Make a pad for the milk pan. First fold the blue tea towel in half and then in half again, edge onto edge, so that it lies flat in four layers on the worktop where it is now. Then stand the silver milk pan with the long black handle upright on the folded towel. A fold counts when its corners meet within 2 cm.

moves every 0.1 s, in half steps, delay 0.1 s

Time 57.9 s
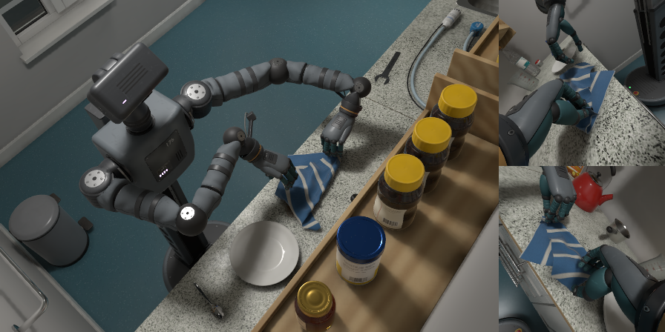C555 R480782430502600500597498476040t515519625i521574625m504574626r487574622l472577609e425737375 L520790458490599488566515574000t515460625i522449626m505449625r487453621l472451610e483742502

R496520498500504500500
R495540494501508502500
R494548495501508502500
R494546495
R495538496
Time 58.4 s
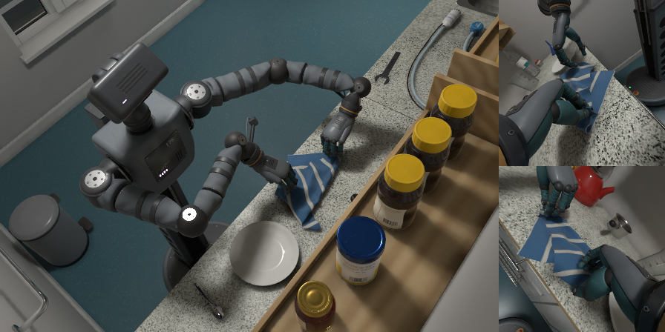C555 R480789429501600500596499471040t515519625i521574625m504574626r487574622l472577609e425740375 L520790458490599488566515574000t515460625i522449626m505449625r487453621l472451610e483742502

R496526498e499522506
R497514500e499520506
hold
hold
Rr500501499
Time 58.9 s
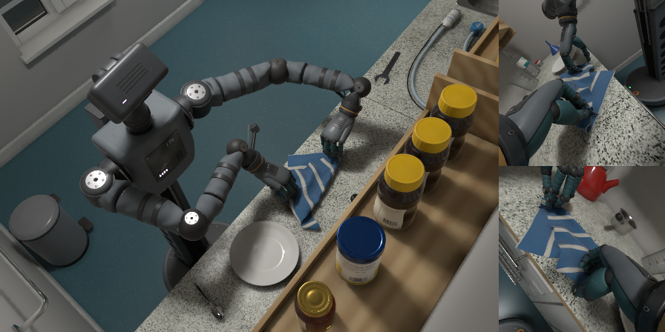C555 R480795429501600500596499471040t515519625i521574625m504574626r487575621l472577609e425745375 L520790458490599488566515574000t515460625i522449626m505449625r487453621l472451610e483741502

hold
hold
R497498500
hold
Rr500500501
R497498500
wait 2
R497500500
hold
R497502500
hold
Rt500506500i500495500m500494500r500494500l500494500
R496500501
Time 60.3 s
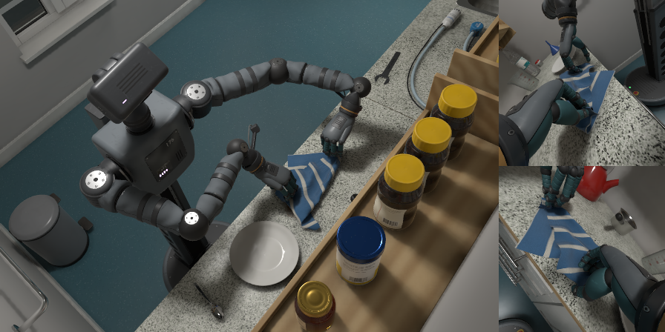C555 R480795429501600500596499471040t515519625i521574625m504574626r487575622l472577609e425745375 L520790458490599488566515574000t515460625i522449626m505449625r487453621l472451610e483742502

Rt500506500i500495500m500494500r500494500l500494500
Rt500506500i500495500m500494500r500494500l500495500
Rt500506500i500495500m500494500r500494500l500495500
R497500500t500506500i500495500m500494500r500494500l500495500
R497502500t500505500i500494500m500494500r500494500l500495500
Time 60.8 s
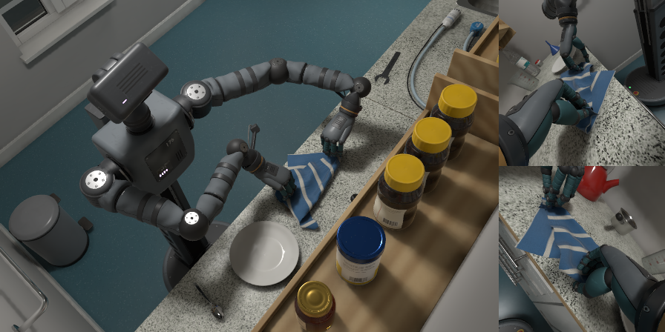C555 R480795429501600500596499471022t515528625i521567626m504565626r487566622l472568609e425745375 L520790458490599488566515574000t515460625i522449626m505449625r487453621l472451610e483742502

Rt500506500i500494500m500494500r500494500l500495500
R496502498t500506500i500494500m500494500r500494500l500495500
Rt500507499i500494500m500494499r500494499l500495500
Rt500508499i500494500m500494499r500494499l500495500
Rt500508499i500494499m500494499r500494500l501495500
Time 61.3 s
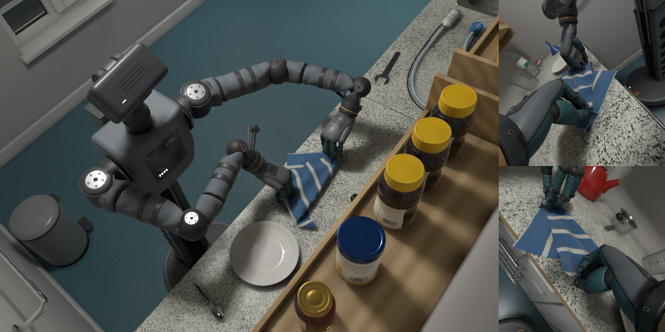C555 R480796429501600500596499471007t515535625i521558626m504556626r487557622l472561609e425745375 L520790458490599488566515574000t515460625i522449626m505449625r487453621l472451610e483742501

Ri500493500m500495500r500495500l501495500
R496504498t500507499i500493499m500495499r500495500l500495500
Rt500503499m500494499r500495500l500496500
R494504499t501510497i499494498m500497498l500495500
Rt503525490i498486494m500493496
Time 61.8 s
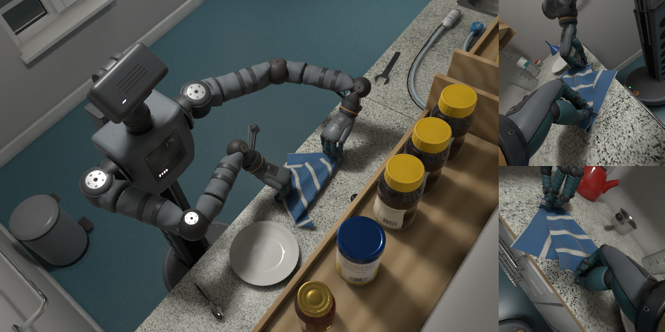C555 R480795429502600500596498471000t515537626i521553626m504552626r487549622l472553609e425745375 L520790458490599488566515574000t515460625i522449626m505449625r487453621l472451610e483742501

Rt505539481i498480490m501490494
Rt506542478i498477489m501488494
hold
R497502500t506541478
hold
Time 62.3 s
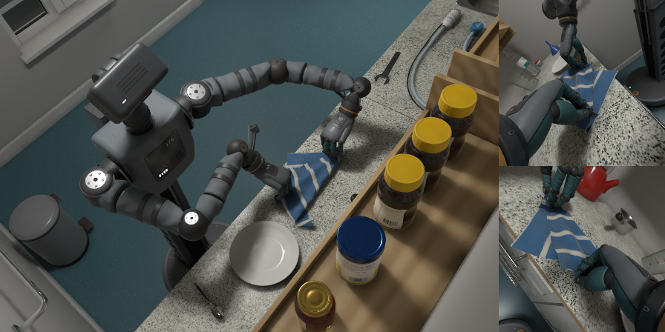C555 R480796429501600500596498471000t515539625i521553626m502552626r487547622l472549609e425745375 L520790458490599488566515574000t515460625i522449626m505449625r487453621l472451610e483742501

hold
Rt505541478
Ri497476489
R500490497 L497486500500494497500
R504468492500498497500m504487494 L503460500499488496500
R510448487499498496500t505540478i497475488 L507438502497480492500
R515434484499496496500m503489494 L508426501496476488500
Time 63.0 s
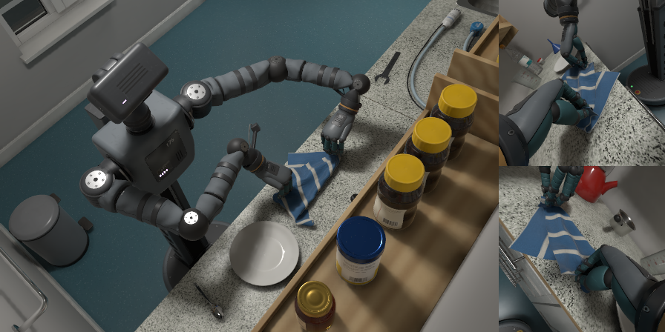C555 R481792428502600500596498472000t515541625i522554627m502549625r487547622l472549609e425743374 L521786458492599488563514576000t515460625i522449626m505449625r487453621l472451610e482740503

R519428478499496496500 L512420499496474488500
R522428476499496496500e497446490 L516422495494476489500e496492505
R528432474498496494500e495436494 L521426492494480489500e502486499
R531432472497498490500m499487493e492438493 L523430488494482489500e508482491
R532434469496498488500e488446491 L527430483492484489500e511482482
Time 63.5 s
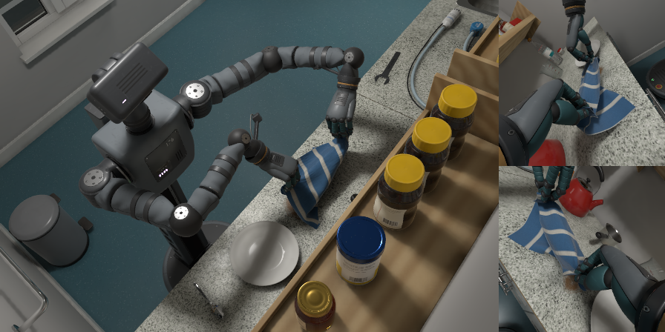C555 R488774422506600498597493475000t516541625i522554627m506551626r487547622l472549609e424730371 L526766457506598483546512588000t515460625i522448626m505449625r487453621l472451610e479735509

R532436466496498488500e486446495 L527436480493488490500
R534436465499498488500 L529436479494488489500
R537436465499496488500 L529436479493486488500
R537438465499498488500e494474502 L529436479492486489500
R535438467498498487500e491464504 L530438480493488490500
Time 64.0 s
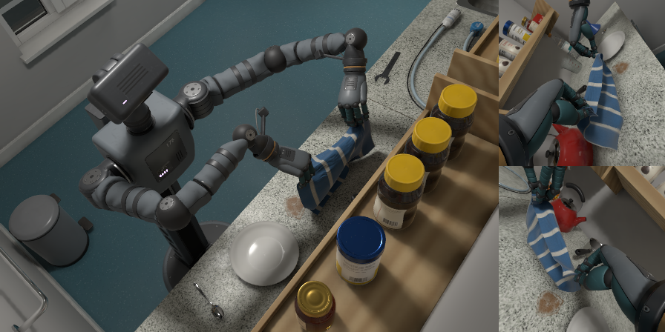C555 R499756413517598496596483478000t517541625i523554627m507551627r487547622l472549609e420717369 L536747451518596478535515593000t515460625i522448626m505449625r487453621l472451610e483731503

R533440468496498488500 L529440479494488489500
R532444469497498490500 L525444479494488489500
R527452475498498491500 L521452485494490492500
R518464481498498491500 L516462488495492494500
R510476487 L508474491498494494500
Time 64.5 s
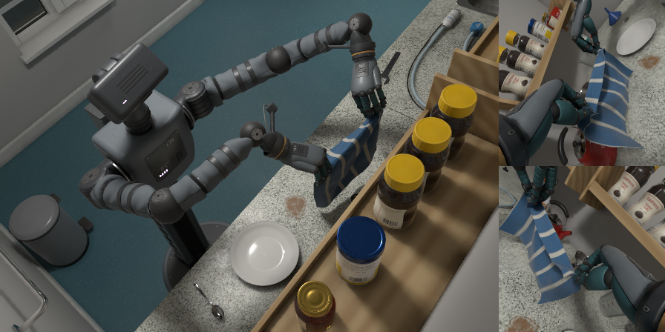C555 R509740404527596495594473480000t517541625i523554627m507551627r487547622l472549609e419710371 L545732446528592475526518595000t515460625i522448626m505449626r487453621l472451610e486723493

hold
hold
hold
hold
hold
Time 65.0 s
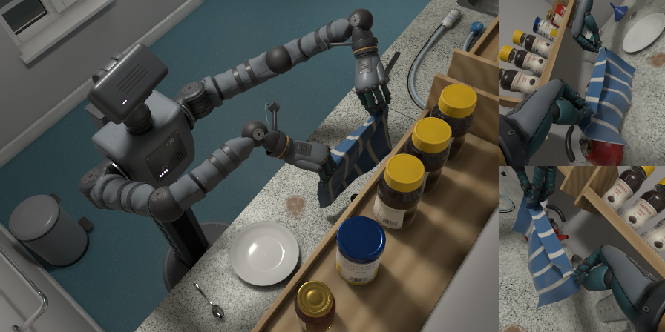C555 R511737403529596494594471481000t517541625i523554627m507551627r487547622l472549609e419710371 L547728445531591474524519595000t515460625i522448626m505449626r487453621l472451610e486721492

hold
R493500498
hold
L492498499
hold
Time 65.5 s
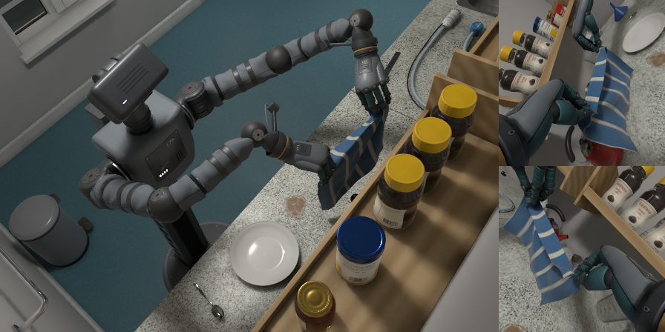C555 R511737402529596494594471481000t517541625i523554627m507551627r487547622l472549609e418710370 L547728445531591474524519595000t515460625i522448626m505449626r487453621l472451610e486721492

hold
L496500501
hold
hold
hold
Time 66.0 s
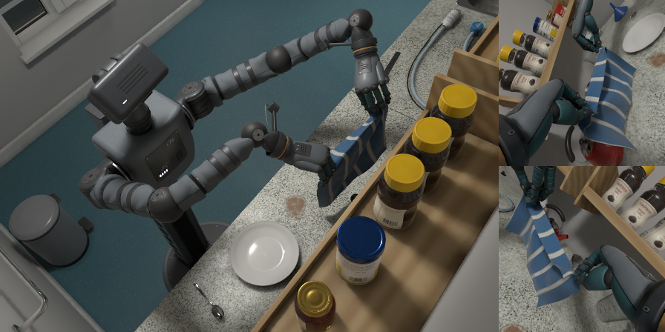C555 R511737402529596494594471481000t517541625i523554627m507551627r487547622l472549609e418710370 L546728445531591474524519595000t515460625i522448626m505449626r487453621l472451610e486721492

hold
hold
hold
hold
hold
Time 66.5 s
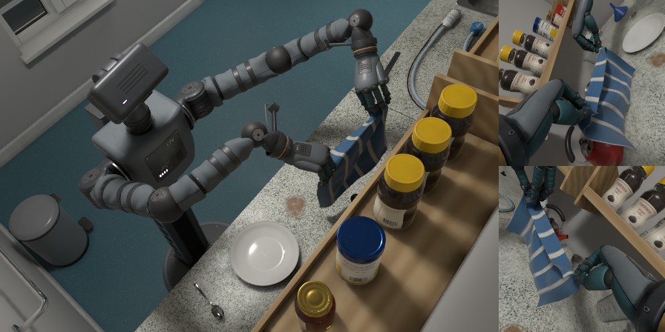C555 R511737402529596494594471481000t517541625i523554627m507551627r487547622l472549609e418710370 L546728445531591474524519595000t515460625i522448626m505449626r487453621l472451610e486721492

hold
hold
hold
hold
hold
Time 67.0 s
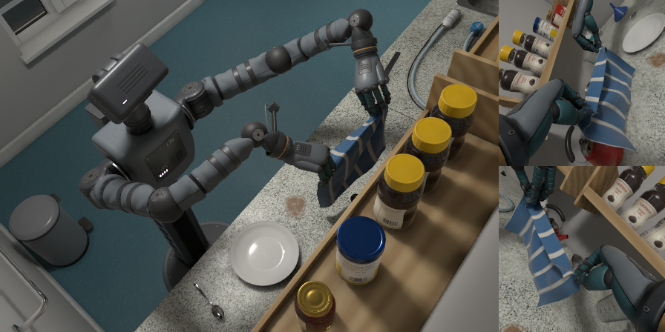C555 R511737402529596494594471481000t517541625i523554627m507551627r487547622l472549609e418710370 L546728445531591474524519595000t515460625i522448626m505449626r487453621l472451610e486721492

hold
hold
hold
hold
hold
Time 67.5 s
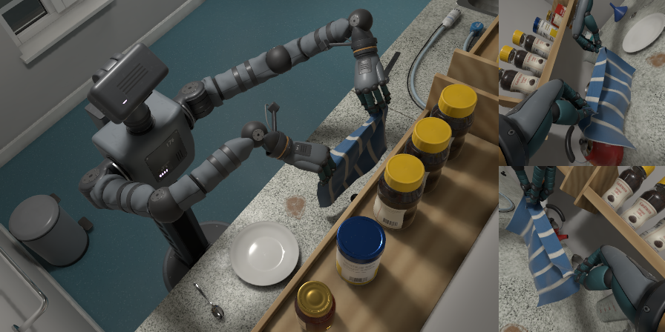C555 R511737402529596494594471481000t517541625i523554627m507551627r487547622l472549609e418710370 L546728445531591474524519595000t515460625i522448626m505449626r487453621l472451610e486721492

hold
hold
R494508502 L493522500
R491520504 L491548504501500502500
R489526506 L489562508501500504500
R486526508500500503500 L486566508501500504500e489532533
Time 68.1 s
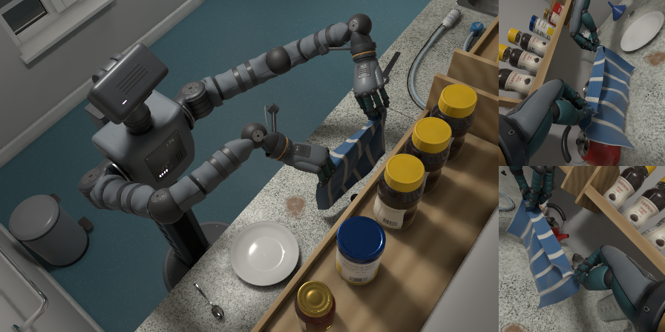C555 R510739403529596494594471481000t517541625i523554627m507551627r487547622l472549609e418710370 L546734445531592475524518595000t515460625i522448626m505449626r487453621l472451610e486725495

R480528513501500504500 L480564513504500505500e483526538
R470530520502500506500 L471556521505500506500
R460530527502500509500 L460544530506500508500
R453530535502500509500 L452536536507500510500
R451534539502500509500 L450534537507500510500
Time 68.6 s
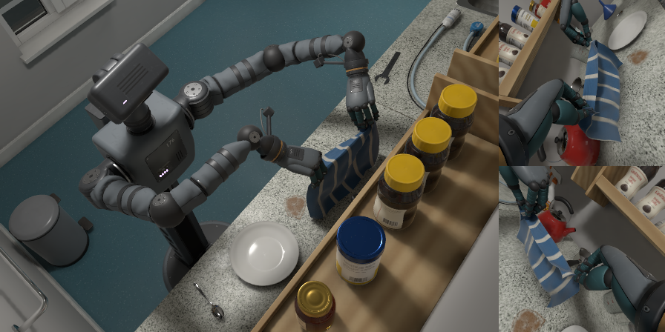C555 R504748408524597495595475481000t517541625i523554627m507551627r487547622l472549609e418712369 L540750450525594478523516596000t515460625i522448626m505449626r487453621l472451610e481732507

R452540536502500509500 L453538535506500508500
R455546533502500509500 L455542533506500508500
R457548532502500509500 L457542532505500506500
R458548534502498509500 L457542532505500506500
R457546532500498507500 L457544532506500508500
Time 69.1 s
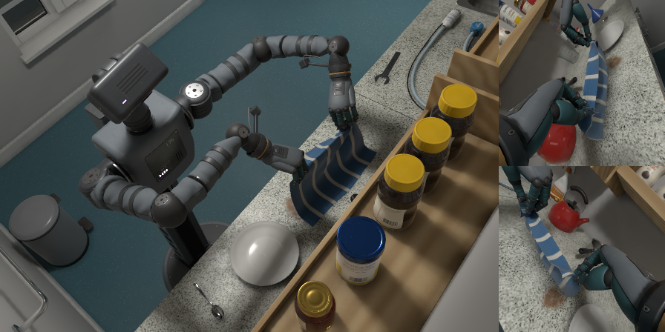C555 R492760418516599497597483480000t517541625i523554627m507551627r487547622l472549609e419714369 L528762461518597484521512597000t515460625i522448626m505449626r487453621l472451610e471733520

R457546532500500507500 L457544532506500508500
R458548531503500508500 L458544534506500505500
R459548533503500508500e516534515 L458542534506500505500
R457548532500500507500e518548514 L457542532505500506500
R457546532500500507500e516550515 L457544532505500506500
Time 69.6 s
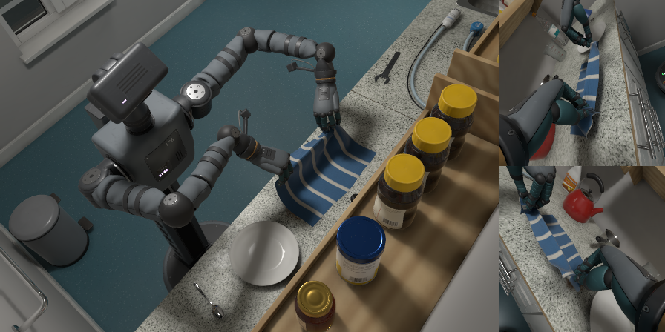C555 R481773427509600498598490480000t517541625i523554627m507551627r487547622l472549609e423720372 L516774470512599490521508598000t515460625i522448626m505449626r487453621l472451610e461730528

R458546531502500509500e515556521 L457544532505500506500
R459546533502500509500e514558522 L458542534506500508500
R458546531502500506500e510558520 L461540531506500508500e494496505
R465540526501500504500e507548520 L465536526505500504500e482496509
R473530520501500504500e505538516 L472528519504500502500e483496508
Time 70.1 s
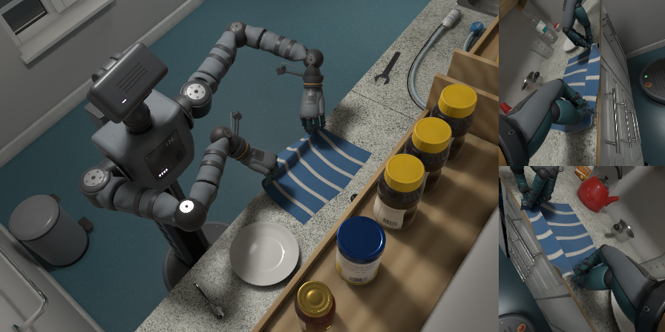C555 R470786437502600499598498480000t517541625i523554627m507551627r487547622l472549609e426735376 L505787480505600495521504598000t515460625i522448626m505449626r487453621l472451610e453727532

R483516510e503524510 L481514512e497502502
hold
hold
hold
hold
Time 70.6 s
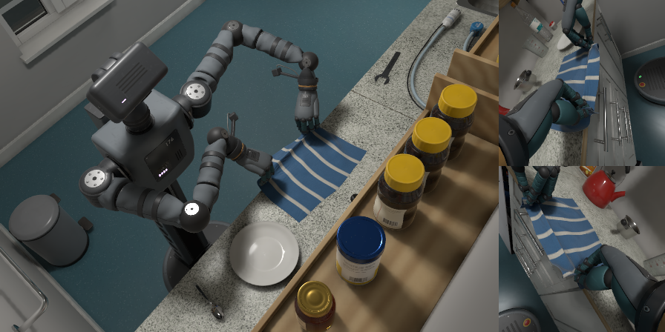C555 R467791440500600500598500480000t517541625i523554627m507551627r487547622l472549609e427740378 L502791483504600496521503598000t515460625i522448626m505449626r487453621l472451610e451727533

hold
R497498500 L500498500
hold
L498498501
R497498500
hold
R497500500t503539479 Lt505462479i496524488
Rt501528486i497483493m497493495r500505500l499504501 Lt504473486i497516492m499505496r500496501l499495500
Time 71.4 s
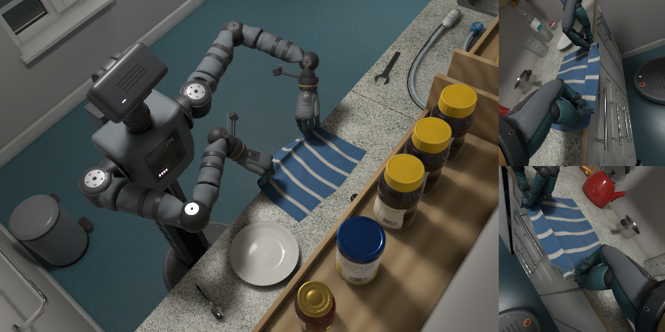C555 R467790440500600500598500480000t517541625i523554627m507551627r487547622l472549609e427740378 L502791483504600496521503598000t515460625i522448626m505449626r487453621l472451610e451727533

Rt499506496i498499497m498504498r500509500l501508500 Lt501494496i499498499m499494499r500489501l498486501
Rt498489499i499510499m498515500r499516500l499514501 Lt499510499i498490499m499488499r500484501l500485500
Rt499486499i499513499m499513499r500512500l500515500 Lt498514500i495487499m500487500r501489500l501486500
Rt499484501i499511499m499512500r501508500l500510500 Lt500517501i497486499m500490501r500492499l502494499
Rt500493501i500504500m499504500r501505500l501505499 Lt500508501i499493500m500496501r500495499l501496499
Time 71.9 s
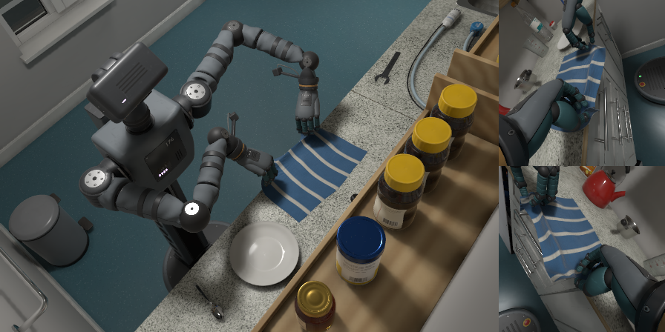C555 R467791440500600500598500480017t515532624i521565626m504564625r487562622l472565610e427740378 L502791483504600496521503598016t515468624i522438625m504436625r488438622l472435610e451727533

Ri500499500m500501500 Lt500501501i500498501
R499494498t500498500i500501500m500501500r500505500l500504500 L497494500t500501501i500499501m500498500r500495500l500496500
R501474494t500498500 L502474496t500501500r500497500
R503456490i500502500 L507456492500498500500
R505458486500506500500t500497500i500504500m500504500r500504500l500504500 L513458490500488500500t500504500i500496500m500496500r500497500l500496500
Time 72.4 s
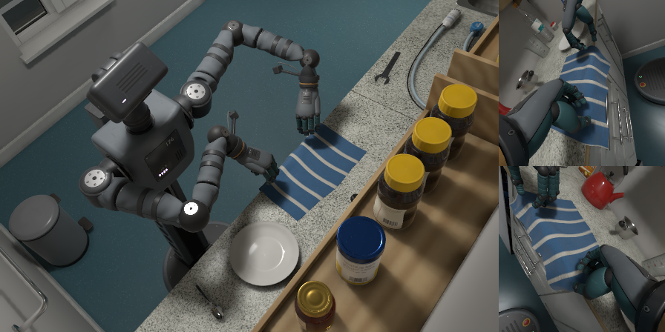C555 R467787439500600500598500480027t515526624i521568625m504567625r488568622l472570609e427739378 L503787482504600496520503598027t515474625i521432626m504432625r487432621l472430609e451727533

R505470484500514500500i500503500m500503500r500503500l500502500 L516468491501476502500t500502500i500498500m500498500r500498500l500498500
R504482485500518500500t500495500i500505500m500505500r500505500l500505500e504480505 L517480492500470503500t500505500i500495500m500495500r500495500l500494500
R502492489500520500500t500498500i500502500m500502500r500502500l500502500 L515490494498466501500t500501500i500499500m500499500r500498500l500498500
R502496489500520500500t500495500i500504500m500504500r500504500l500505500e503484510 L515494494500464500500t500505500i500495500m500495500r500495500l500495500
R503496488499520498500l500503500e503474510 L517496492501464502500
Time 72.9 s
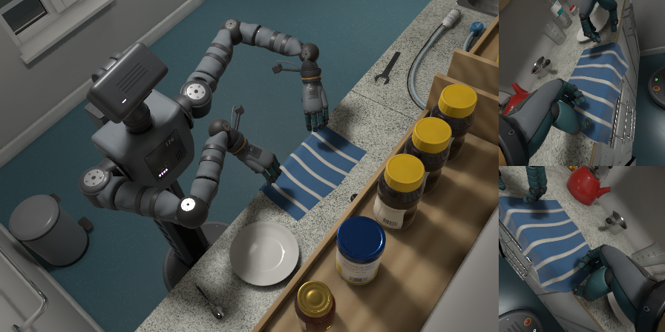C555 R469781435500600500594500466036t515522624i521572625m504572625r488573622l472575609e427734378 L508781480503600497495503600035t515478625i521428626m504428625r487427621l472425609e450726534

R502496486499520498500 L518496491501464502500
R504496485500520500500 L518498491500464500500
R504498485500520500500 L518498491500466500500
R502498483500520500500 L518498491498466501500
R502500483500520500500 L518498491498464501500
